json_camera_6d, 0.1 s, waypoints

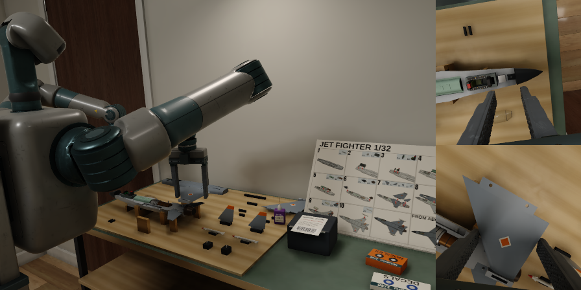R -94 176 1244, 7 98 21, 97 -2 -26, 95. L -380 133 1388, 6 98 20, -81 -7 58, 40. Base. Camera 1315, -6 -98 -20
{"right": {"position": [-0.094, 0.176, 1.244], "rotation": [0.250, -0.217, 0.943, 0.966, -0.016, -0.260], "gripper": 0.095}, "left": {"position": [-0.380, 0.133, 1.388], "rotation": [-0.579, 0.199, -0.791, -0.813, -0.069, 0.578], "gripper": 0.040}, "base": [0.000, 0.000, 0.000]}

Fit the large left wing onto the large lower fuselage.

{"right": {"position": [-0.199, 0.185, 1.194], "rotation": [0.242, -0.213, 0.947, 0.969, -0.005, -0.248], "gripper": 0.093}, "left": {"position": [-0.380, 0.133, 1.388], "rotation": [-0.579, 0.194, -0.792, -0.814, -0.070, 0.577], "gripper": 0.040}, "base": [0.000, 0.000, 0.000]}
